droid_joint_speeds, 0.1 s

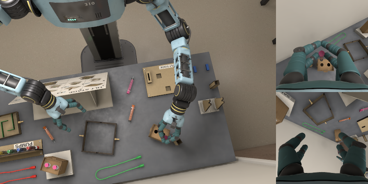R joints 92 60 -106 123 -111 45 114, 476 -114 1050, 39 41 -82, -73 69 0, 84, tips 19 -50 131, 19 50 131, -19 50 131, -19 -50 131. L joints 15 31 -4 101 51 -61 69, 608 257 1044, 71 -39 -59, -48 -88 0, 0, tips 18 4 130, 19 -9 131, -19 -15 131, -19 13 131. Torso joints 814. Base. Camera 628 138 2101, -21 3 -98, 13 99 0

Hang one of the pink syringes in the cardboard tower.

[0.00, 0.00, 0.00, 0.00, 0.00, 0.00, 0.00, 0.25, 0.000, 0.000, 0.000, 0.000, 0.000, 0.000, 0.000, 0.000, 0.000, 0.000, 0.000, 0.000, -0.19, 0.01, 0.05, 0.03, 0.04, 0.12, -0.09, 1.00, 0.000, 0.000, 0.000, 0.000, 0.000, 0.000, 0.000, 0.000, 0.000, 0.000, 0.000, 0.000, 0.000, 0.000, 0.000, 0.00]
